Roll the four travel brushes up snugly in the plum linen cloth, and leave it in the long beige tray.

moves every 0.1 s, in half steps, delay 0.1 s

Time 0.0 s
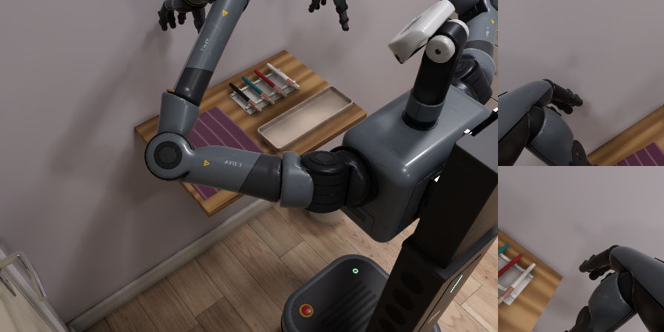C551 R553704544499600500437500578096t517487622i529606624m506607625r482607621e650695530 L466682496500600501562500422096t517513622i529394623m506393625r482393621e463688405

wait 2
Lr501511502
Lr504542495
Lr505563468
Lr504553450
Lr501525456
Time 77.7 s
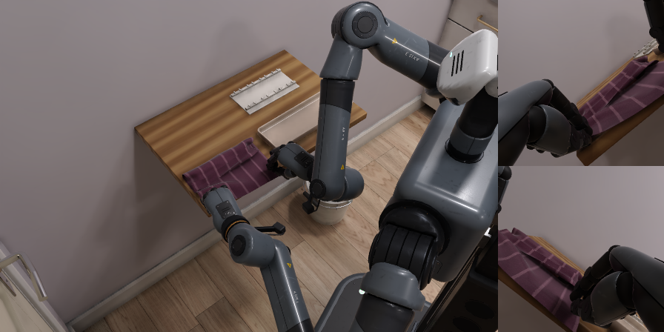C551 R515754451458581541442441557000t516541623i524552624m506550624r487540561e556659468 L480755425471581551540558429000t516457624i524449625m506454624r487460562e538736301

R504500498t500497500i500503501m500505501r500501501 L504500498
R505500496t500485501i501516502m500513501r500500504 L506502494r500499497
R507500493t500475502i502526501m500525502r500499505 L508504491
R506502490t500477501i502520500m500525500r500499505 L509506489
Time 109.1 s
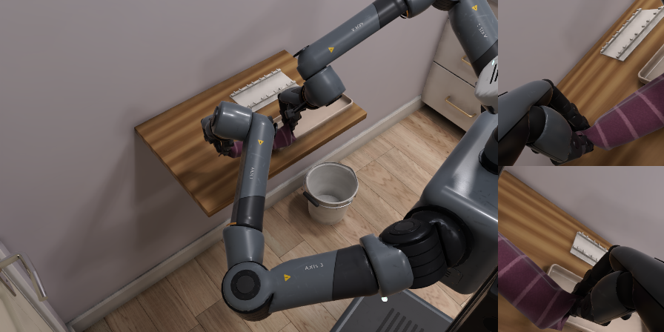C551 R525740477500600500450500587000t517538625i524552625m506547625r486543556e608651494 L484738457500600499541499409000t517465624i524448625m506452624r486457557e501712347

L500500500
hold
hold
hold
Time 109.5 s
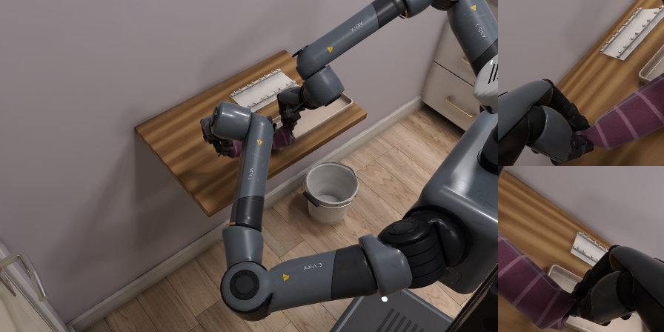C551 R525740477500600500450501587000t517538625i524552625m506547625r486543556e608651494 L484739457500600499541499409000t517465624i524448625m506452624r486457557e501712347

hold
hold
hold
hold
hold
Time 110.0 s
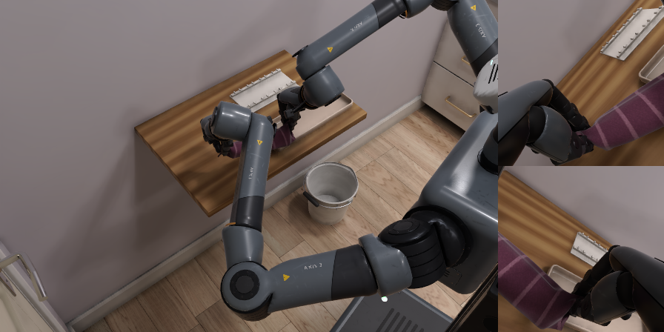C551 R525740477500600499450501587000t517538625i524552625m506547625r486543556e608651494 L484739457500600499541499409000t517465624i524448625m506452624r486457557e501712347

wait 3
R519500512502498501500 L521498508502498501500
R538498526503494502500 L545500518503494502500
R558498540505492503500 L565500528505492503500
R568498546505490503500 L578498534505490503500
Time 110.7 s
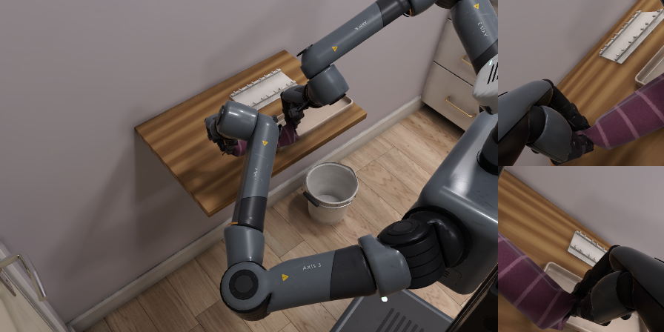C551 R528740480500600501449499586000t517538625i524552625m506547625r486543556e613651496 L488739459499600500543501410000t517465624i524448625m506452624r486457557e501713348

R571498549505490503500 L581498536505490503500
R569498547505490503500 L580500535507490504500
R569498547505490503500e597506515 L580500535507490504500
R569498547507490504500e601512511 L581500533505490503500
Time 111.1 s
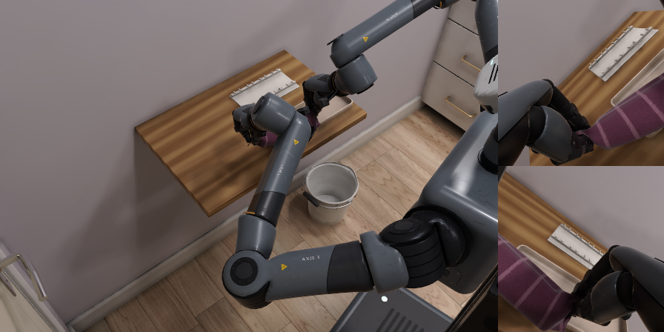C551 R545739492496600505442494581000t517538625i524552625m506547625r486543556e637651502 L507739467496600505550506414000t517465624i524448625m506452624r486457557e502719359

R569500547507490504500e607524509 L582500534505490503500
R568500546505490503500e608534503 L580500535507490504500
R558500540503492502500 L568498530505492503500
R545498530504494500500 L552500523503494502500
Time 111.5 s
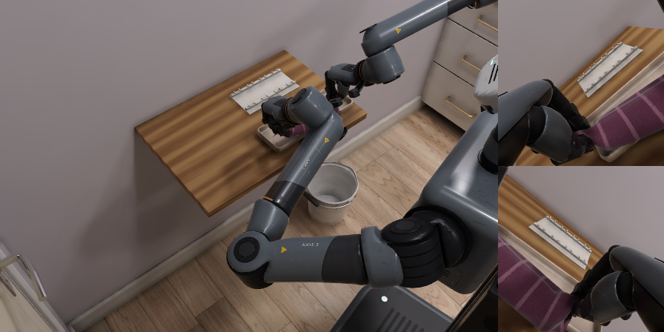C551 R558739501493599509437489576000t517538625i524552625m506547625r486543556e654656503 L522739474493599509555511418000t517465624i524448626m506452624r486457557e503721369

R524498517503496499500 L529500511
hold
R500500500
hold
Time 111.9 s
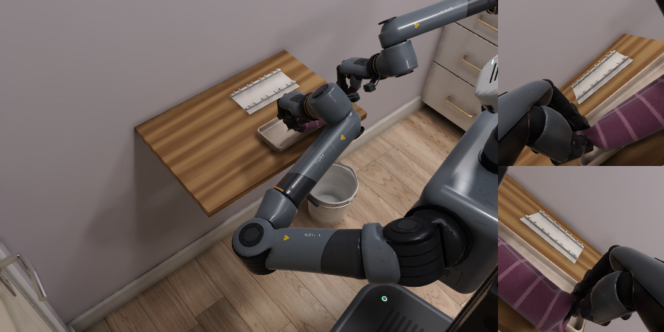C551 R564739506492599510434487574000t517538625i524552625m506547625r486543556e665661502 L529738477492599510558513419000t517465624i524448626m506452624r486457557e505722375

R500500500 L500500500
hold
hold
L500500500
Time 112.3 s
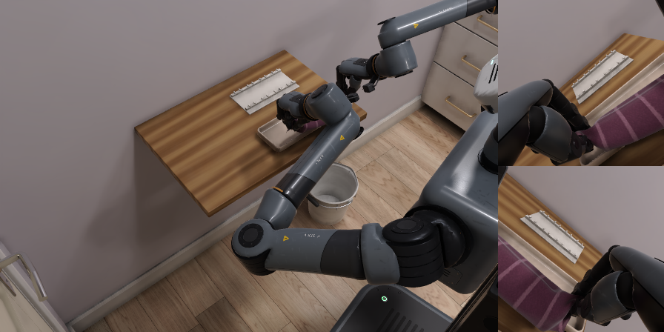C551 R564739506492599510434487574000t517538625i524552625m506547625r486543556e665661502 L529738477492599510558513419000t517465624i524448626m506452624r486457557e505722375

hold
R499504502 L499504502
R492518509 L494518506
R488528516 L491532511
R484530518 L486534515
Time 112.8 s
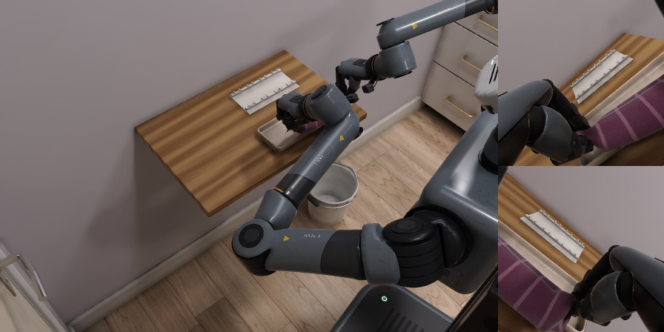C551 R563742507492599510434487574000t517538625i524552625m506547625r486543556e662660503 L528741478492599510558513419000t517465624i524448626m506452624r486457557e506723375

R483526520 L484528518502498501500
R483520520 L484522518e501498506
R485516521 L486518519
R486516519 L485516517
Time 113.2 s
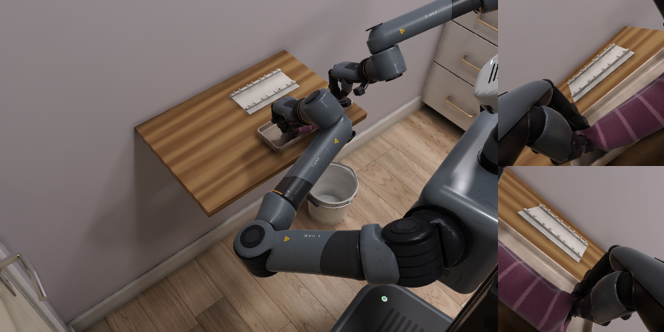C551 R560746511493599510434488574000t517538625i524552625m506547625r486543556e657660505 L525747481492599510558513420000t517465624i524448626m506452624r486457557e506724376

R487518518 L486518515
R489518514 L486518515
R490520513 L489516514
R490518513501500503500 L489516514500500500500
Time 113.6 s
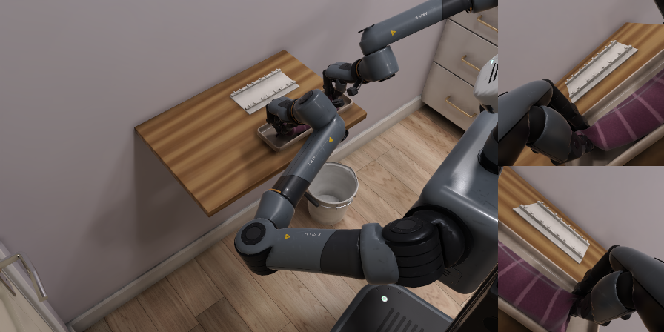C551 R557750514493599510434488574000t517538625i524552625m506547625r486543556e653660506 L522750485492599510558513420000t517465624i524448626m506452624r486457557e507724377

R492516509 L491514511
R496508507 L494508506
R499502502
hold
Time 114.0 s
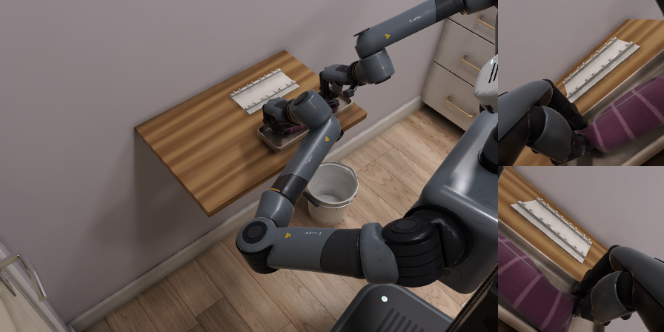C551 R555754517492599510434487574000t517538625i524552625m506546625r486543556e650661507 L520753487492599510558513420000t517465624i524448626m506452624r486457557e507725378

hold
hold
hold
hold
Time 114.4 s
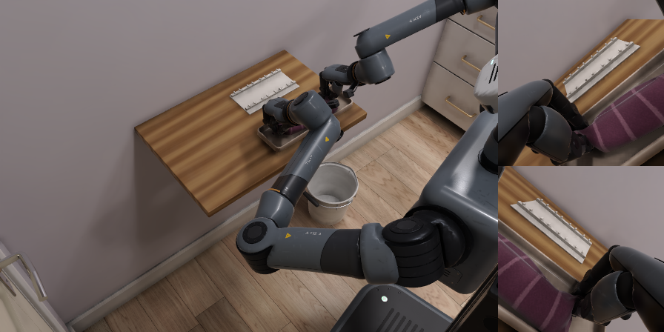C551 R555754516492599510434487574000t517538625i524552625m506546625r486543556e650661507 L520753487492599510558513420000t517465624i524448626m506452624r486457557e507725378

Rm500492495
Rt502517493i499493497m500498496r500500502 Lt502485495i499507497m500502498r500501502
Rt501501498i501507501m500511500r500498506 Lt501498498i501494500m500489500r500501505
Rt500488499i501515500m500522502r500499507 Lt500509500i501490499m500484501r500503507
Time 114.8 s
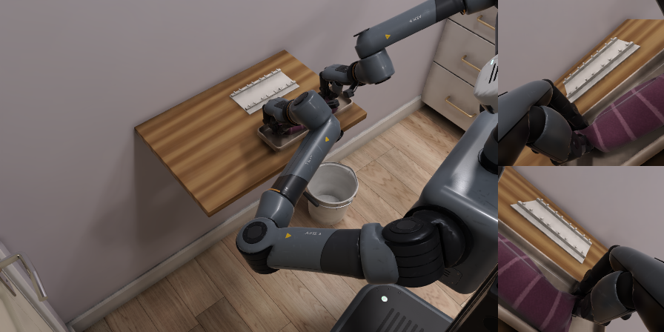C551 R555754516492599510434487574000t517538625i524553626m506547624r486543556e650661507 L520753487492599510558513420000t517465624i524447626m506452624r486457557e507725378

Rt500484500i502516499m500521501r500500507 Lt500512500i502484499m500481501r500502507
Ri501513499r500499505 Lt500512501i501486499m500486501r500501505
Rt500494500i501505499m500504499r500499504 Lt500506500i501492500m500493500r500500503
Rr500499502 Lt500502500i500498500m500498500
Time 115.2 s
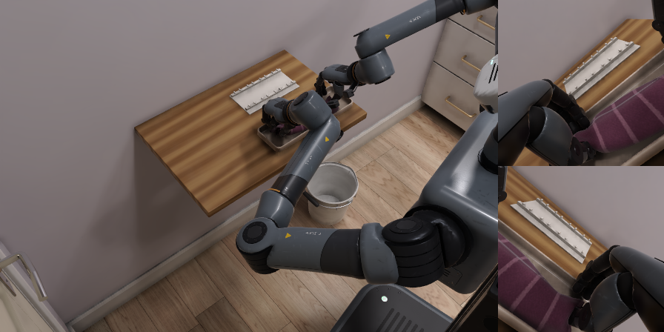C551 R555754516492599510434487574028t517525624i526569625m506570625r487541565e650661507 L520753487492599510558513420027t517475624i526431624m506431624r487460565e507725378

Lr500500501
R503498502 L500498500m500501500
R509496505 L498496499
R514496508 L498494496
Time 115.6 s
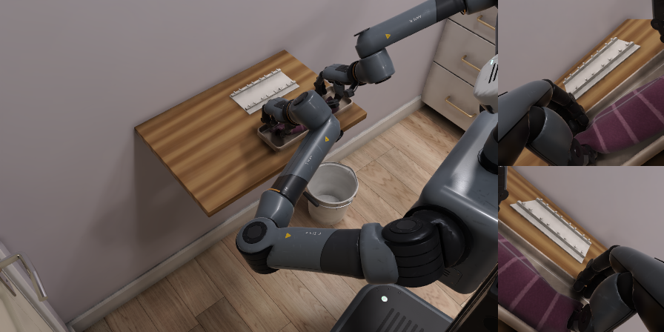C551 R555753517492599510434487574028t517524623i526569624m506569625r487540567e650661507 L520753487492599510558513420029t517476624i526431625m506431624r487460567e507725378

R515494509e526512500 L496494495t500499500
R512486507e529514499 L494486494
R510478504e528510496 L495478492
R509472501 L498472492
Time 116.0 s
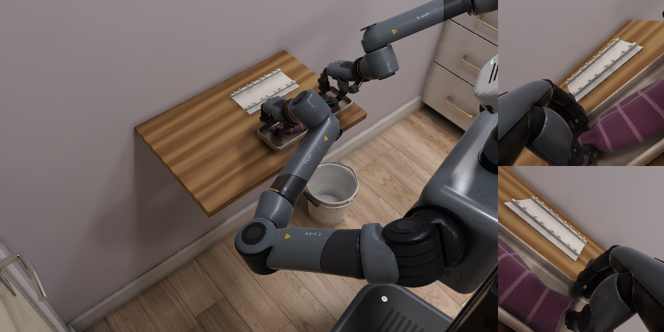C551 R558751519491599510434487574028t517524623i526569624m506569625r487540567e656663507 L519751486492599510558513420028t517475624i526431625m506431624r487460567e507724377

R511468497 L499468490
R512462496 L498460487
R513458494 L499454486
R515450491 L502450482
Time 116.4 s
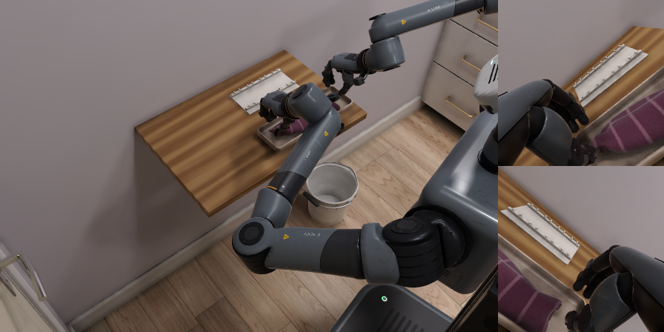C551 R561744518491599510434487574028t517524623i526569624m506569625r487540567e662664505 L519743484492599510558513420028t517475624i526431625m506431624r487460567e505722376

R517446487 L502446478e488474493
R517446487 L503444476
R517446487 L503446476
R516450489 L504452479
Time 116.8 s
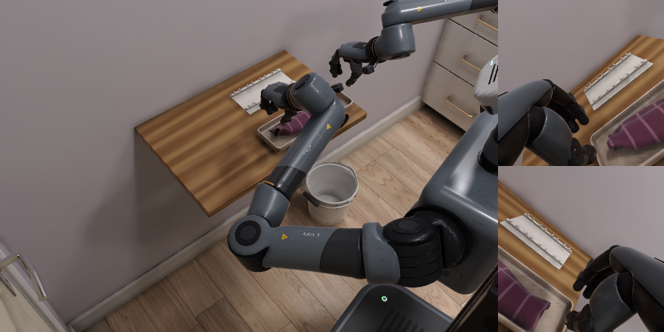C551 R564732516491599510434486574028t517524623i526569624m506569625r487540567e671665502 L519732479492599511558513420028t517475624i526431625m506431624r487460567e503717374

R513460490 L503458483
R508476495 L502474489
R503492499 L500490496
hold
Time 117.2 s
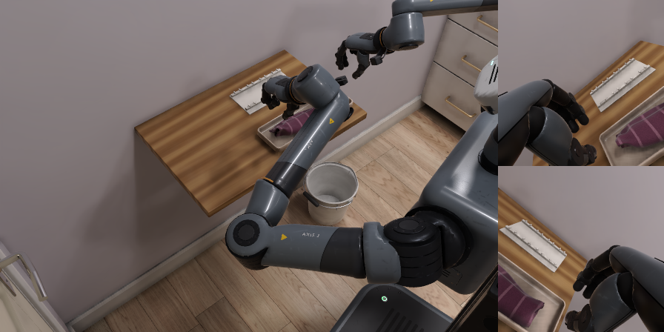C551 R567725514491599510434487574028t517524623i526569624m506569625r487540567e676667500 L520724476492599510558513420028t517475624i526431625m506431624r487460567e502714374

hold
hold
R500500500500498500500
hold
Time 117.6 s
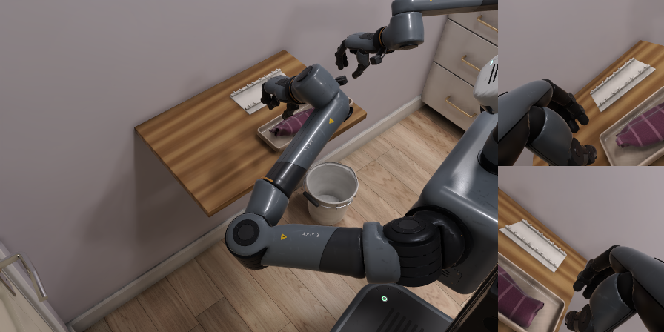C551 R567725514491599510434487574028t517524623i526569624m506569625r487540567e676667500 L520725476492599510558513420028t517475624i526431625m506431624r487460567e502714374

R500500500
hold
hold
hold
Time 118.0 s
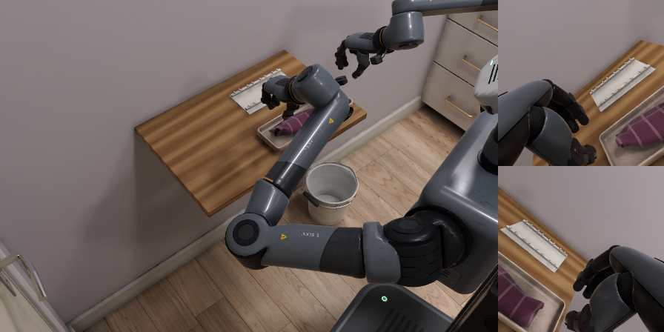C551 R566725514491599510434487574028t517524623i526569624m506569625r487540567e676667500 L520725476492599510558513420028t517475624i526431625m506431624r487460567e502714374

hold
hold
hold
hold
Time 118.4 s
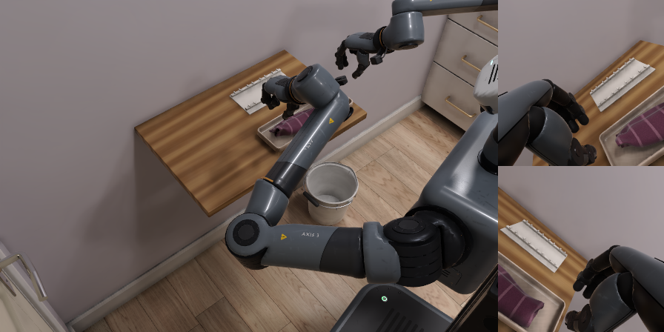C551 R566725514491599510434487574028t517524623i526569624m506569625r487540567e676667500 L520725476492599510558513420028t517475624i526431625m506431624r487460567e502714374

done
